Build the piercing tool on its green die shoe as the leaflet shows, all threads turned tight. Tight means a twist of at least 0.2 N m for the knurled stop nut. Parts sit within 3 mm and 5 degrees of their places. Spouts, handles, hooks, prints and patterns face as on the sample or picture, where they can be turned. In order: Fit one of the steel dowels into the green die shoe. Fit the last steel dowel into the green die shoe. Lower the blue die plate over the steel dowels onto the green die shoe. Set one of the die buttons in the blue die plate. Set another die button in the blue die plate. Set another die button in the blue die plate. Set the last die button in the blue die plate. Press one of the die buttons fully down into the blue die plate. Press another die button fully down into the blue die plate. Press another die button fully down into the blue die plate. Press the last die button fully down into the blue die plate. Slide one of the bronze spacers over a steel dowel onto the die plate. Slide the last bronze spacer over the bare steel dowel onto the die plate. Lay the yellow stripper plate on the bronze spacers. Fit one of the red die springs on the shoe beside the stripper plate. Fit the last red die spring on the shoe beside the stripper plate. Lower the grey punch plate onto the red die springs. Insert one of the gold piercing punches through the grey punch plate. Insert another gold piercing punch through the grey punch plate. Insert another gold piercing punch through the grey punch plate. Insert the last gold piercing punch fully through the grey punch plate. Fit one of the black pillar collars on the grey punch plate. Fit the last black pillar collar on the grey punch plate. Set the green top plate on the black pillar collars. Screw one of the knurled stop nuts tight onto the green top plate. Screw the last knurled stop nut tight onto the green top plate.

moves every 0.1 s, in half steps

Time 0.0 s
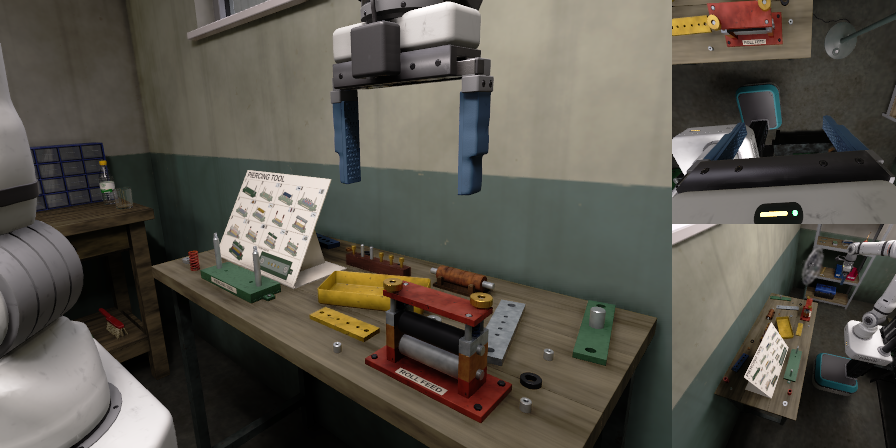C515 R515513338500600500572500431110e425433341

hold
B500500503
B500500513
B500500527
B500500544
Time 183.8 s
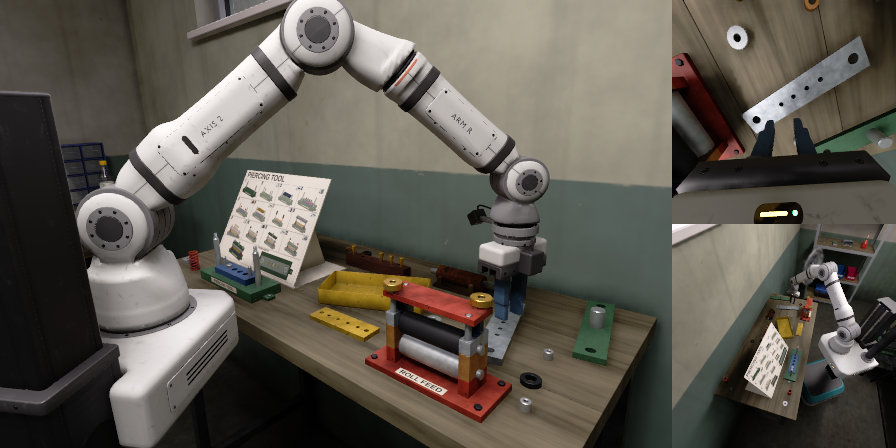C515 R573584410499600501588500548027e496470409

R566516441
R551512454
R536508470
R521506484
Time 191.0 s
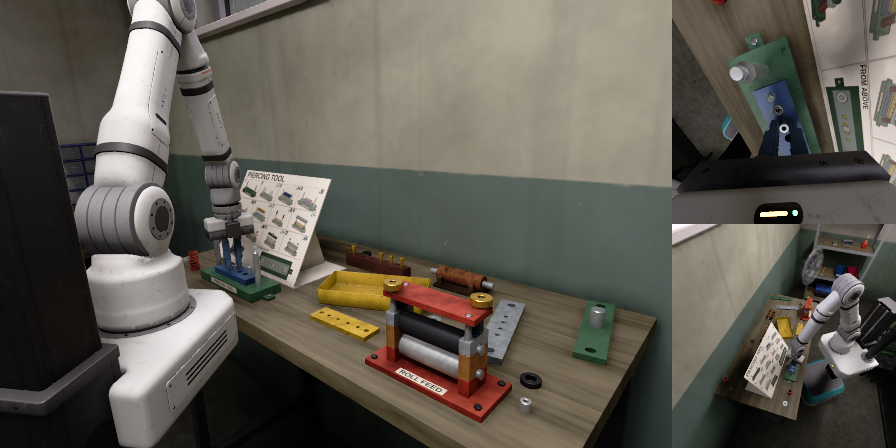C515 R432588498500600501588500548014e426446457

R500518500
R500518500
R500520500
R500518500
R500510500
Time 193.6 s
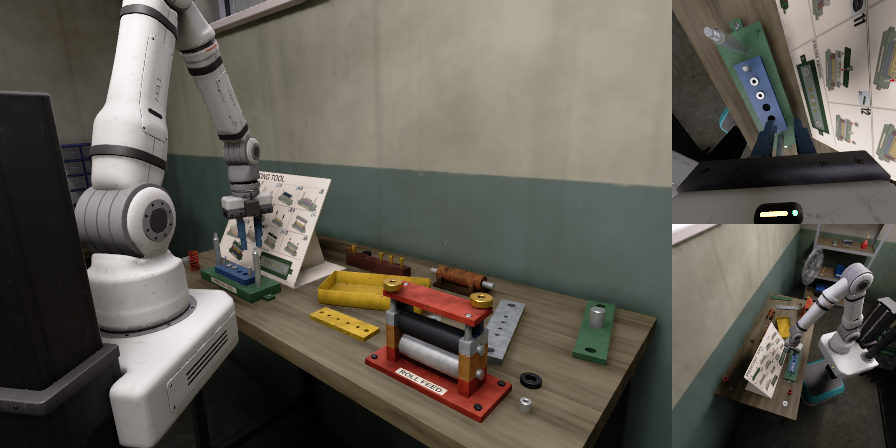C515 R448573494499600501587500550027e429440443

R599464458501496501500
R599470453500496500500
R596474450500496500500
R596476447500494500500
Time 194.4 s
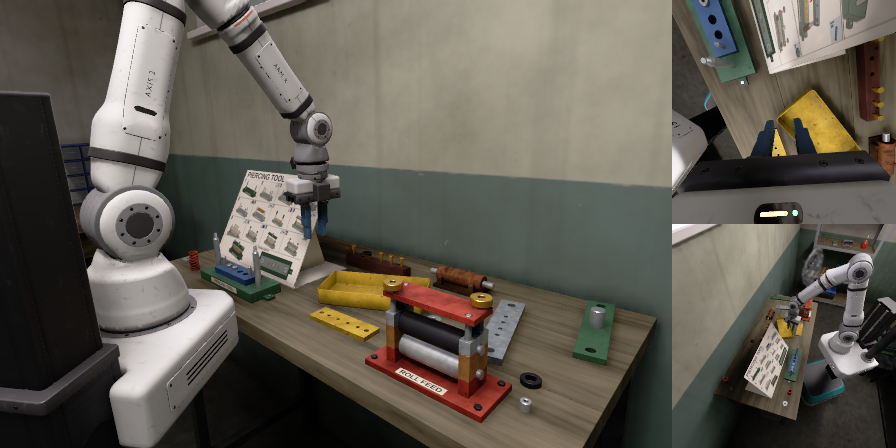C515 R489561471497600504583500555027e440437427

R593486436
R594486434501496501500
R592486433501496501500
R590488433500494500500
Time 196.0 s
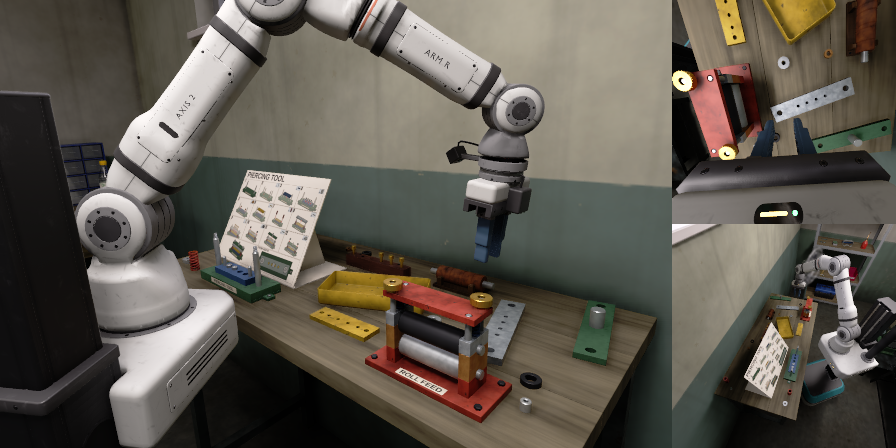C515 R562557408492599509575500566027e482456406

R555532409501496499500
R538542407500496500500
R517556409501496501500
R498568414
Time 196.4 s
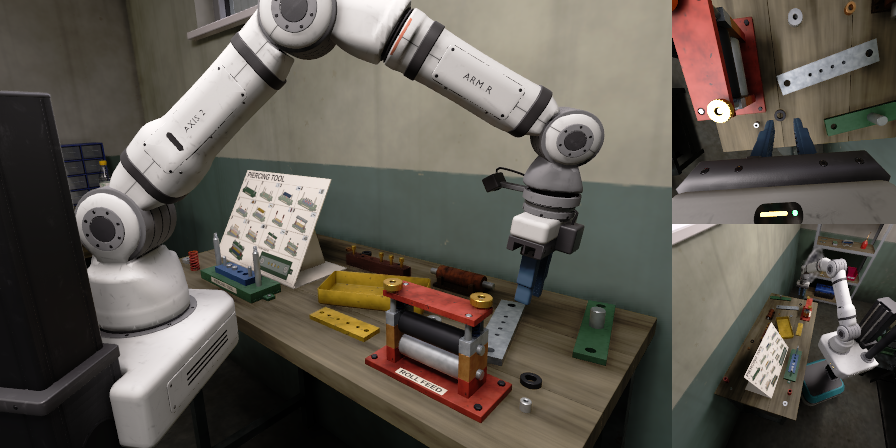C515 R569568388491599510573500568027e492466397

R482574420500498500500
R472572430500498500500
R470566442500498500500
R473554456500498500500
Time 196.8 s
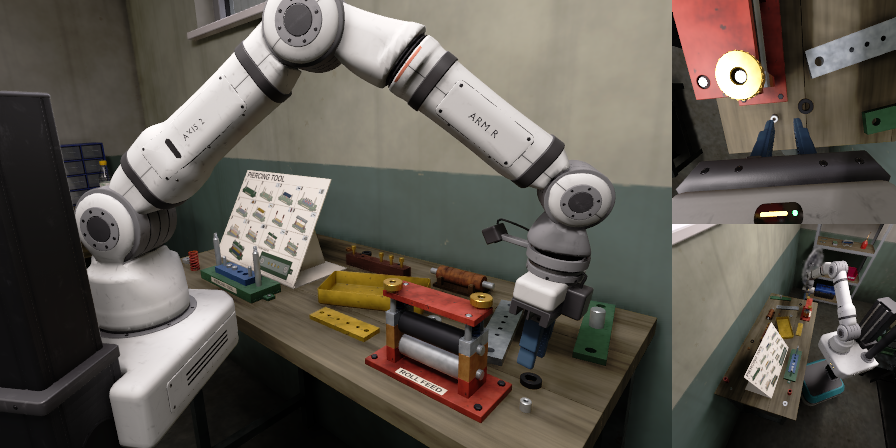C515 R563583374490599510572500569027e495471388

R479536472
R488520483
hold
R499502499
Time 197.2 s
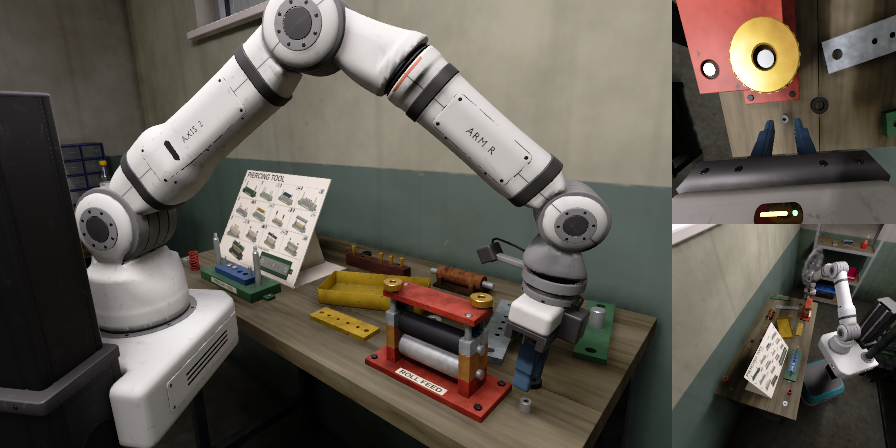C515 R561587371491599510572500569027e495473385

hold
hold
R500522500
R500542500
R500546500
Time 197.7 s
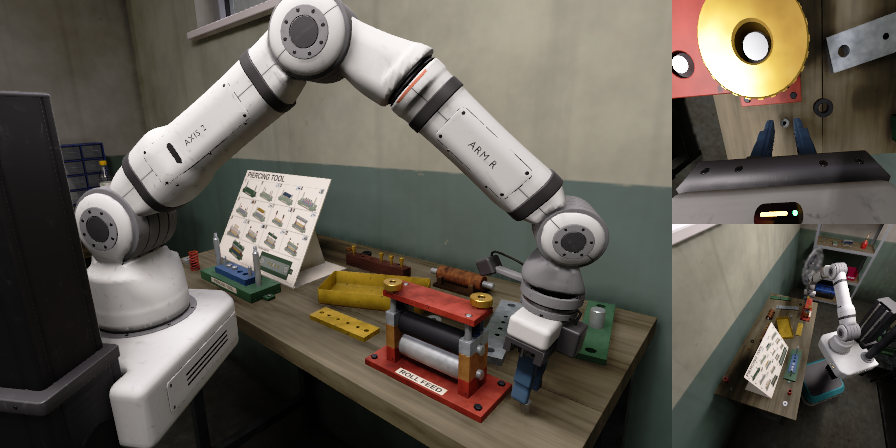C515 R561592371490599510572500569027e497475385

R501536501
R500520500
hold
hold
hold
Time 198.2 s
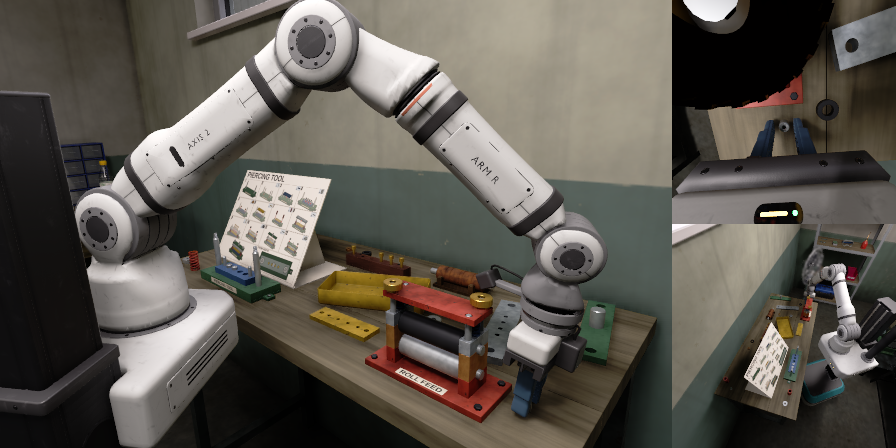C515 R561596371491599510572500569027e499478384

R500500500500500500473
hold
hold
hold
hold
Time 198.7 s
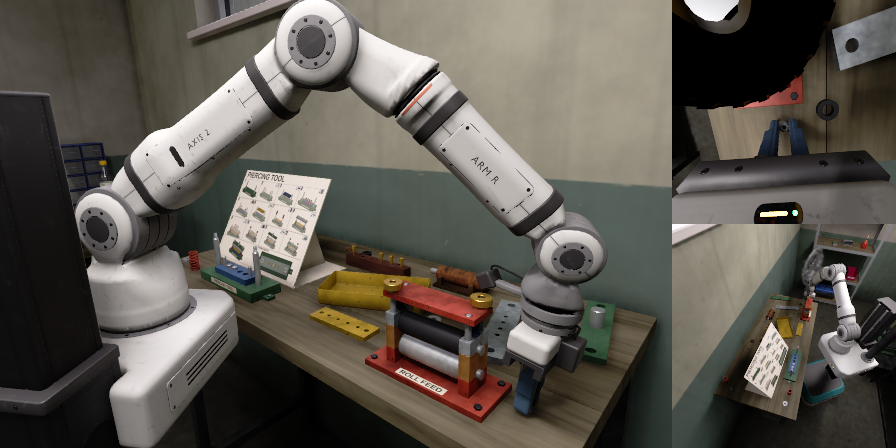C515 R561596371491599510572500569014e499478384

hold
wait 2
R500474500
R499448501
R499420501500502500500
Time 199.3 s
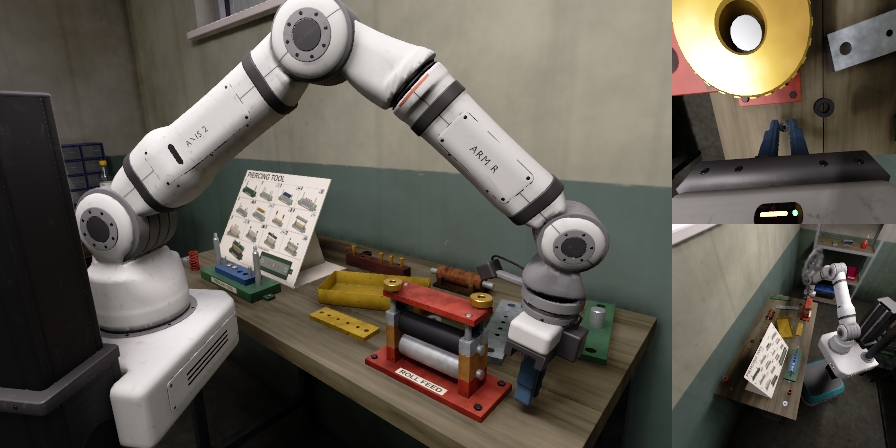C515 R561591371491599510572500569014e497475385

R500402503
R500392506500504500500
R495390509501506501500
R488392516500506503500
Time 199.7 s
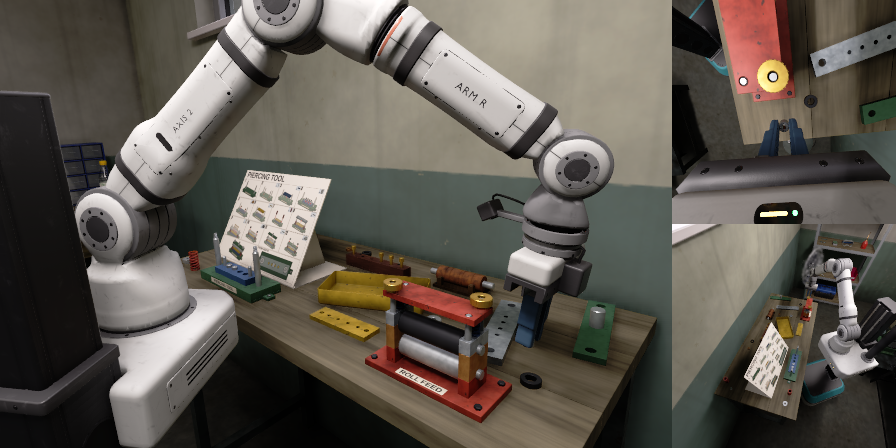C515 R561569372491599511574500567014e488464387

R482396525499504501500
R469410542500504500500
R452426557500504500500
R439448566500506500500
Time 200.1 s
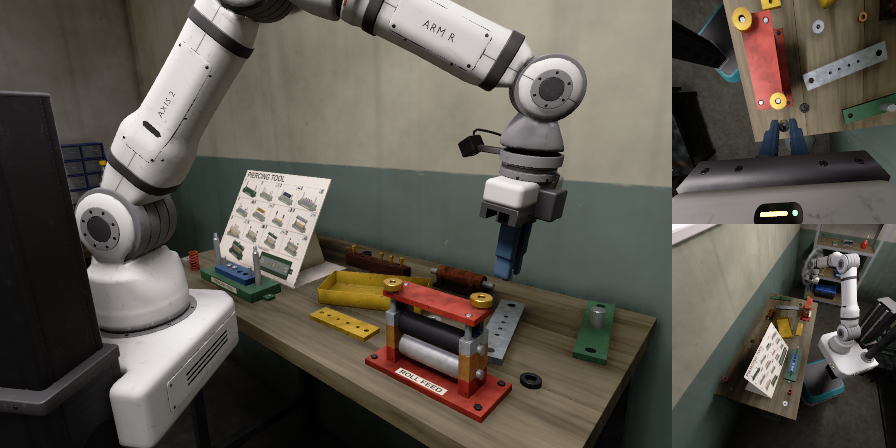C515 R554549380491599510576500565014e477453393

R429466573501506501500
R423480576501504501500
R423488576501504501500
R421494576500506500500
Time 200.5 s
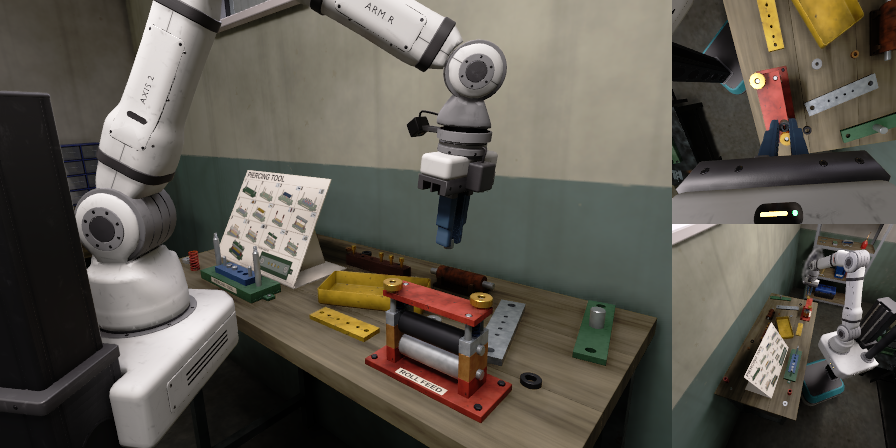C515 R538544396492599511579500562014e462443401

R421496576
R419500575501504501500
R422502575501504501500
R422504575501506501500
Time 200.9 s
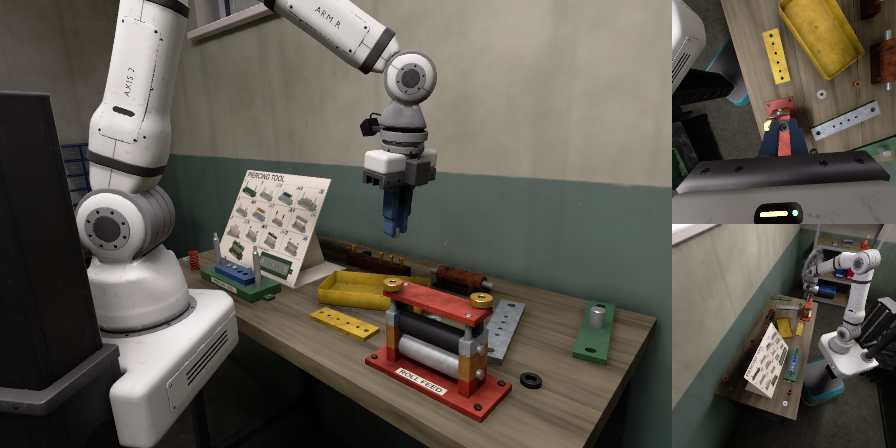C515 R521544413492599511581500559014e447437407

R419504575
R419506575500504500500
R421508574500504500500
R422508575501504501500
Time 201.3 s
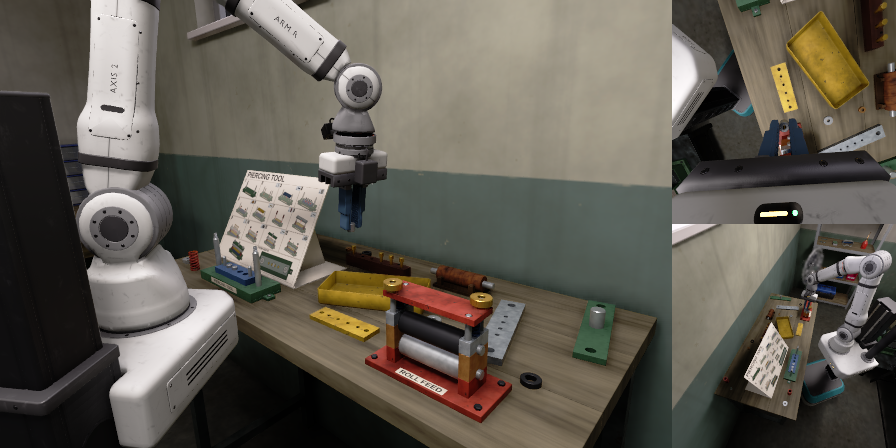C515 R504546429493599511583500556014e433434410

R422510575501504501500
R422510575501504501500
R422512575500504500500
R422512575
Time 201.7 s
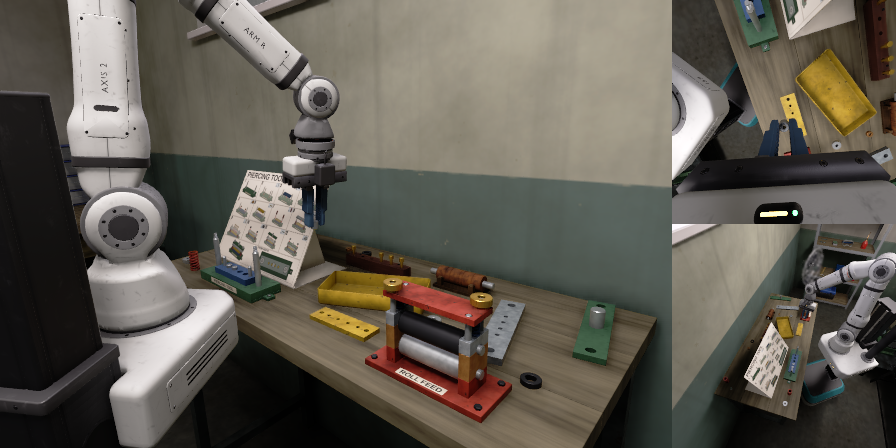C515 R487548445493599511585500553014e423433410

R422514575501502501500
R423516576501504501500
R425516578
R425518578501502501500
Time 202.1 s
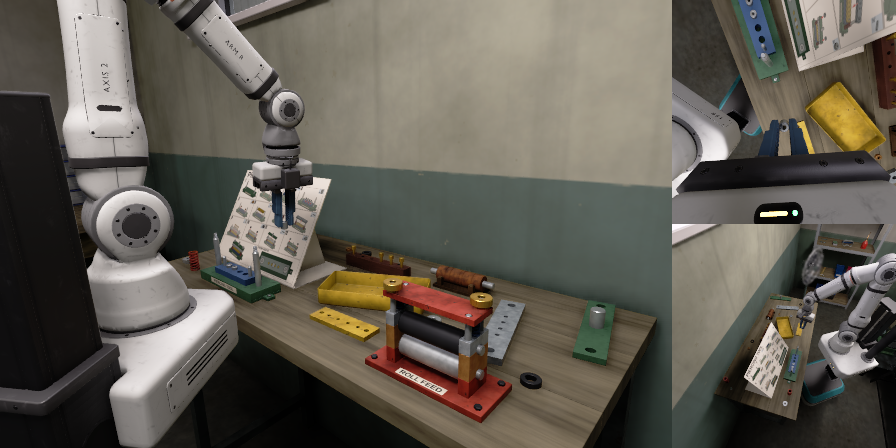C515 R470551461493599511586500552014e420432409

R423522576501502501500
R425528575503504500500
R426534576
R429542573501502501500
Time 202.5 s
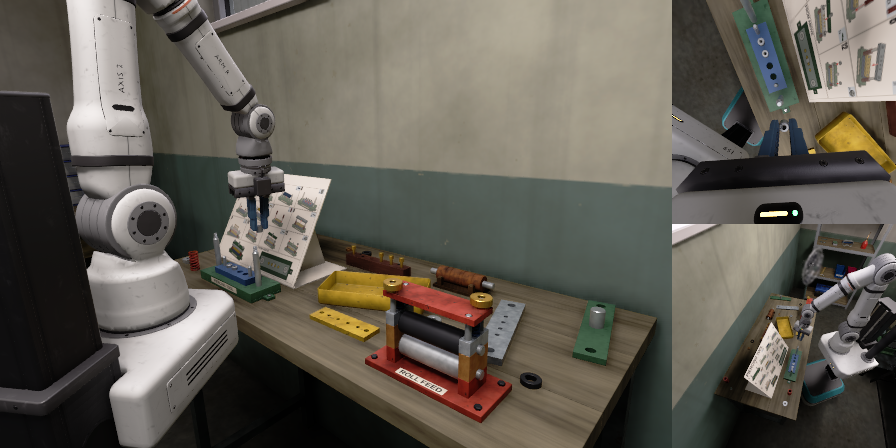C515 R453557477494599512587499550014e422433415

R432550570
R440564564501502501500
R448574556
R463580542
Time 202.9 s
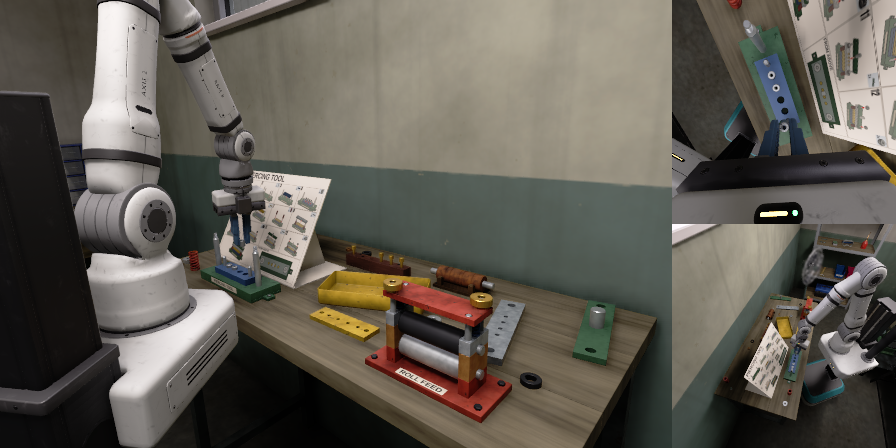C515 R440571490493599512587500549014e427436432

R478578526
R491562513
R497542503
R500520500
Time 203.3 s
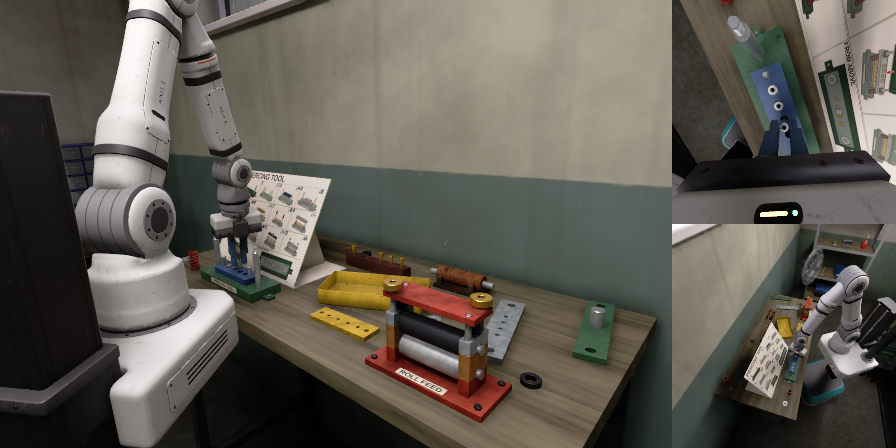C515 R437584493493599512587500549014e430442448

hold
R501500501
hold
hold
R499502501
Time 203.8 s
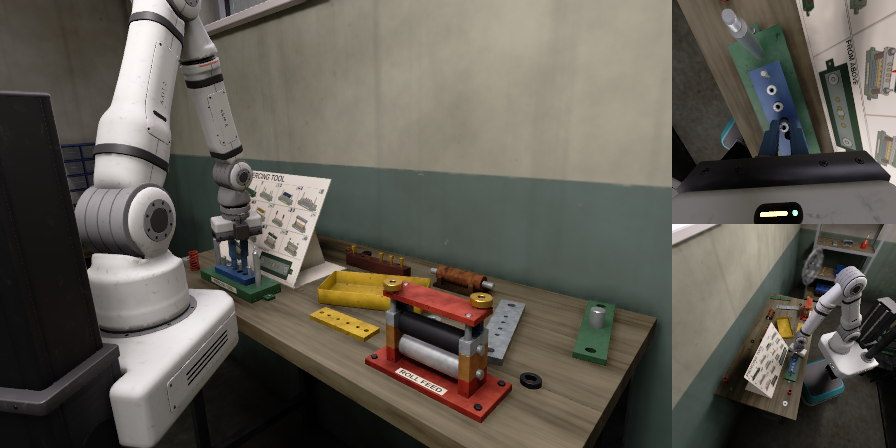C515 R437585493493599512587500549014e430442449

R500504503
R500506503
R500510500
R500512500
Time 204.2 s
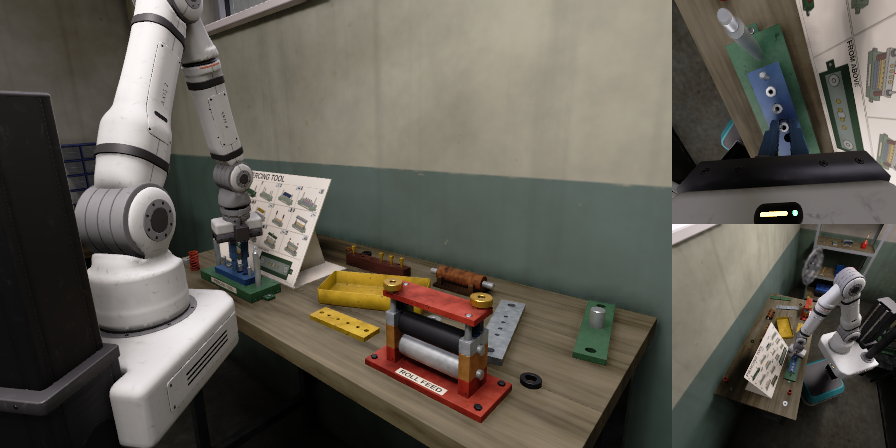C515 R437586494493599512587500549014e431443450

R500512500
R500512500
R500514500
R500518500
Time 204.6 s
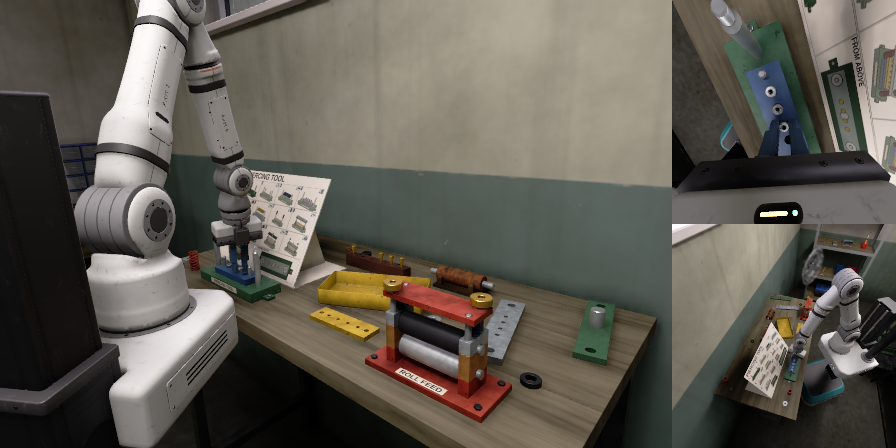C515 R437588494493599513587500549014e431444452

R500518500
R500520500
R500518500
R500508500
R500500500
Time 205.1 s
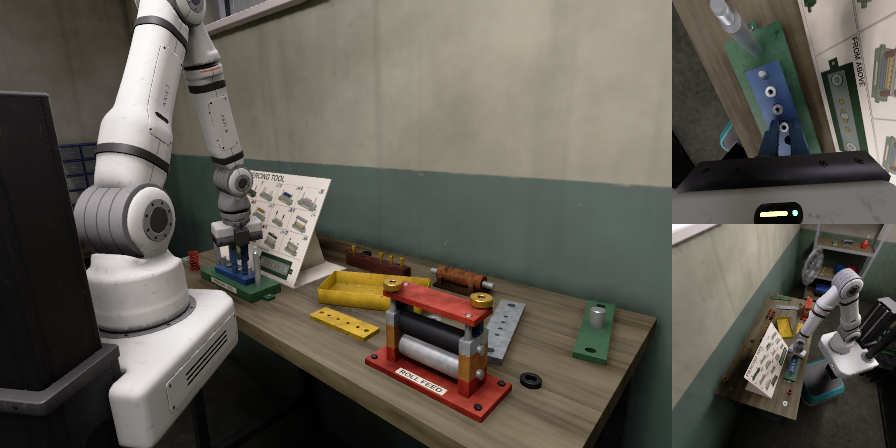C515 R437588494493599513587500549014e431444452

R500498500
hold
hold
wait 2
R500498500500500500513
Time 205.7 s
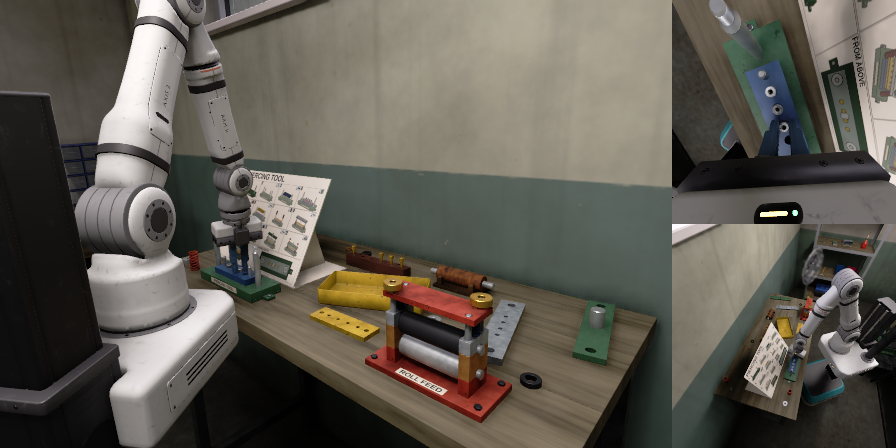C515 R437588494493599512587500549014e431444452

hold
hold
hold
hold
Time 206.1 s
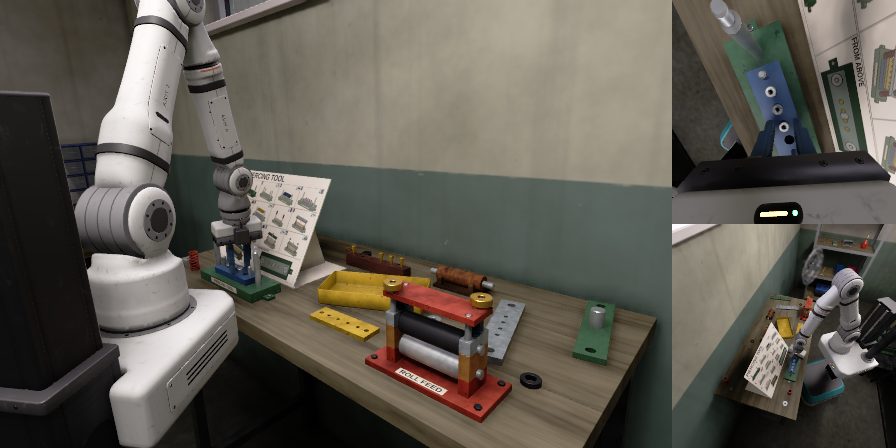C515 R437588494493599512587500549027e431444452

hold
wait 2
R501492501
R500482503
R502470513
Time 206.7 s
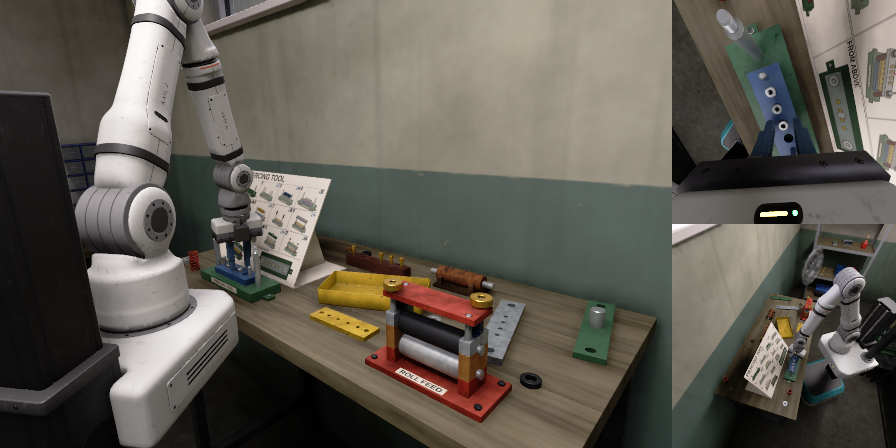C515 R437585494493599512587500549027e430443450

R504460525500496500500
R506446544499490499500
R508432559497484497500
R509424566496480499500
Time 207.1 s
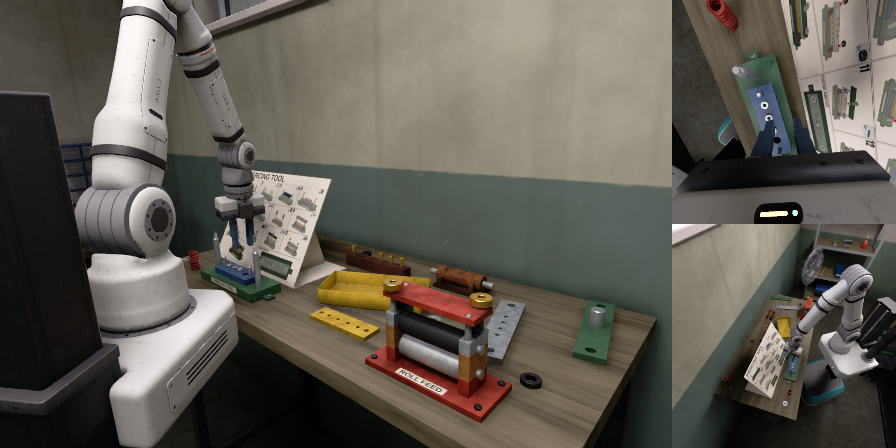C515 R438573504493599510583500556027e428440445

R510422569496478499500
R511424570497476497500
R511424570497474497500
R512424572497472497500
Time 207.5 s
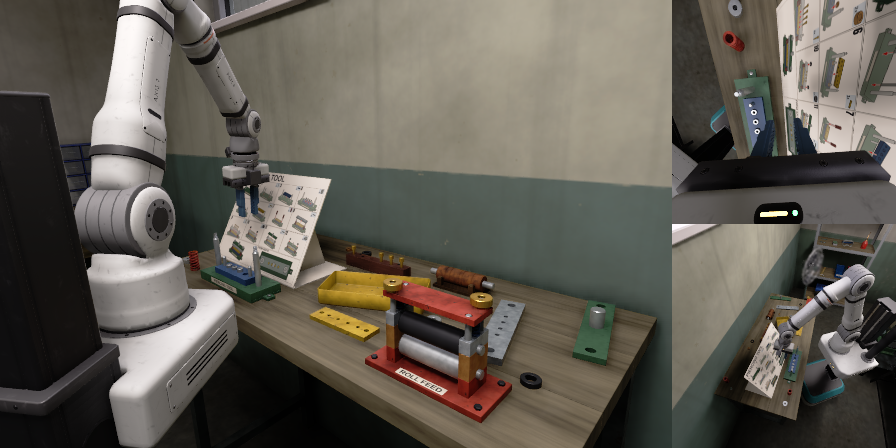C515 R441556519494600506571500570027e427440444

R511426573497472497500
R511428576497470497500
R513430577498470496500
R516434580498468496500
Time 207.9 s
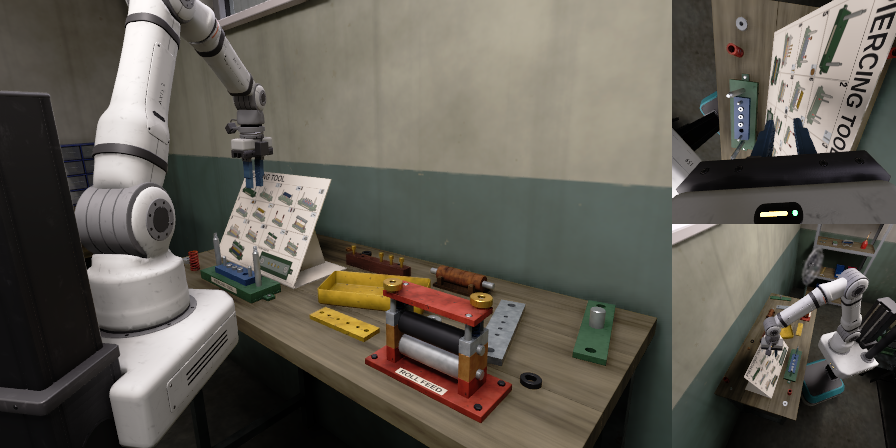C515 R443540536495600503554500584027e428442450

R517438581498468496500
R521444586498468496500
R524448588500468497500
R526456592500468497500
